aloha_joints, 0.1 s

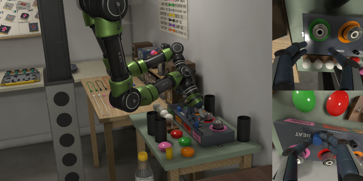R joints -25 2 98 -41 -99 -84, 485 -112 74, 12 4 -99, -26 97 0, 16, tips 0 -19 144, 12 12 145, -12 15 146. L joints 2 11 96 42 -106 98, 527 167 128, 0 0 -100, -3 -100 0, 57, tips 0 37 146, 12 -36 146, -12 -36 147. Torso joints 707. Base. Camera -149 -1471 713, 24 92 -30, 96 -27 -6
[0.038, 0.195, 1.673, 0.729, -1.843, 1.715, 0.45, 0.000, 0.037, 0.146, 0.012, -0.036, 0.146, -0.012, -0.036, 0.147, -0.442, 0.038, 1.704, -0.713, -1.723, -1.464, 0.12, 0.000, -0.019, 0.144, 0.012, 0.012, 0.145, -0.012, 0.015, 0.146, 0.707, 0.000, 0.000, 0.000]

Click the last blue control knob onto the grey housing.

[0.038, 0.194, 1.673, 0.729, -1.843, 1.715, 0.45, 0.000, 0.038, 0.146, 0.012, -0.036, 0.146, -0.012, -0.036, 0.147, -0.444, 0.039, 1.704, -0.716, -1.725, -1.464, 0.14, 0.000, -0.021, 0.144, 0.012, 0.014, 0.145, -0.012, 0.017, 0.146, 0.707, 0.000, 0.000, 0.000]
